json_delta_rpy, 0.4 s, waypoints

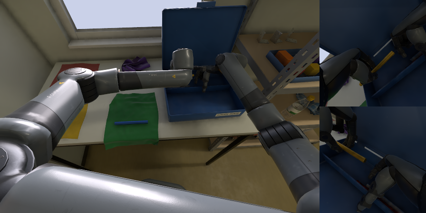R 691 -104 837, -23 28 -93, 87 50 -6, 52, tips 22 -26 116, 24 50 124, 6 36 73, -12 33 68. L 656 12 891, 2 5 -100, -99 -16 -3, 8, tips 17 -35 123, 25 -60 124, 6 -60 125, -14 -42 57. Base. Head 10 56. Camera 120 12 1398, 55 10 -83, 17 -99 0

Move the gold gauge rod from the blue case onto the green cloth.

{"right": {"position": {"x": -0.1, "y": 0.5, "z": -0.1}, "rotation": {"roll": -0.1, "pitch": 0.0, "yaw": 0.0}, "thumb": {"thumb_x": 0.1, "thumb_y": 0.0, "thumb_z": 0.0}, "index": {"index_x": 0.0, "index_y": 0.2, "index_z": 0.1}, "middle": {"middle_x": 0.0, "middle_y": 0.0, "middle_z": -0.1}, "ring": {"ring_x": 0.2, "ring_y": -0.6, "ring_z": 0.3}}, "left": {"position": {"x": -9.7, "y": 12.6, "z": 11.2}, "rotation": {"roll": 0.1, "pitch": 0.0, "yaw": 0.0}, "grip": 0.00, "thumb": {"thumb_x": 0.6, "thumb_y": -7.7, "thumb_z": -1.8}, "index": {"index_x": 0.0, "index_y": 2.9, "index_z": -0.8}, "middle": {"middle_x": 0.0, "middle_y": 5.0, "middle_z": -2.0}, "ring": {"ring_x": 0.2, "ring_y": 0.7, "ring_z": 0.5}}}
